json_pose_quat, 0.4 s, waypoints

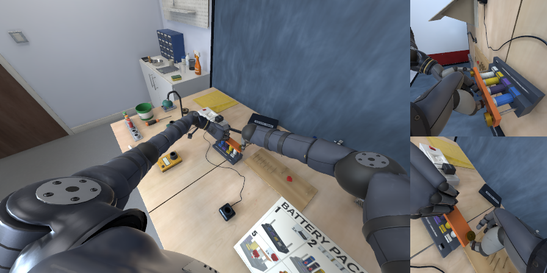R 647 88 120, 2 0 -100, 100 7 2, 18, tips 15 23 124, 15 68 125, 6 44 74, -10 40 66, -21 39 60. L 669 201 112, 70 -40 -60, 49 87 -1, 1, tips 15 -35 124, 16 -59 126, 7 -43 74, -9 -40 66, -22 -39 60. Base. Head 29 46. Camera 117 37 688, 62 33 -71, 48 -88 0
{"right": {"position": [0.647, 0.088, 0.120], "rotation": [0.008, 0.684, 0.730, 0.006], "gripper": 0.018, "thumb": [0.015, 0.023, 0.124], "index": [0.015, 0.068, 0.125], "middle": [0.006, 0.044, 0.074], "ring": [-0.010, 0.040, 0.066], "little": [-0.021, 0.039, 0.060]}, "left": {"position": [0.669, 0.201, 0.112], "rotation": [0.434, 0.225, 0.865, -0.118], "gripper": 0.001, "thumb": [0.015, -0.035, 0.124], "index": [0.016, -0.059, 0.126], "middle": [0.007, -0.043, 0.074], "ring": [-0.009, -0.040, 0.066], "little": [-0.022, -0.039, 0.060]}, "base": [0.000, 0.000, 0.000], "head": [0.498, 0.798]}

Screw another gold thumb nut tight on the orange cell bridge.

{"right": {"position": [0.650, 0.090, 0.118], "rotation": [0.002, 0.684, 0.730, 0.004], "gripper": 0.091, "thumb": [0.015, -0.010, 0.124], "index": [0.021, 0.103, 0.125], "middle": [0.006, 0.100, 0.126], "little": [-0.022, 0.039, 0.059]}, "left": {"position": [0.669, 0.201, 0.098], "rotation": [0.425, 0.228, 0.869, -0.111], "gripper": 0.002, "thumb": [0.015, -0.035, 0.125], "index": [0.017, -0.061, 0.126], "ring": [-0.009, -0.040, 0.065], "little": [-0.021, -0.039, 0.059]}, "base": [0.000, 0.000, 0.001]}
